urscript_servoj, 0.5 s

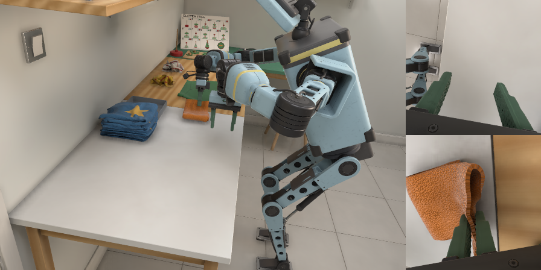R joints 93 37 -69 96 83 -82 47, 523 -134 48, -4 33 -94, 9 -94 -33, 8. L joints 128 74 -91 132 96 -94 -32, 375 317 172, 0 0 -100, 100 -1 0, 61. Torso joints 372. Base. Camera 334 1334 691, 9 -87 -49, -98 -15 9
servoj([1.6170, 0.6517, -1.2060, 1.6720, 1.4405, -1.4234, 0.8287]) # right
rq_move(236) # right
servoj([2.2264, 1.2863, -1.5883, 2.3109, 1.6784, -1.6349, -0.5498]) # left
rq_move(114) # left
set_torso([0.372])
set_base([0.000, 0.000, 0.0000])

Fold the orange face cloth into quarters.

servoj([1.6291, 0.6484, -1.1888, 1.6899, 1.4596, -1.4342, 0.8483]) # right
rq_move(237) # right
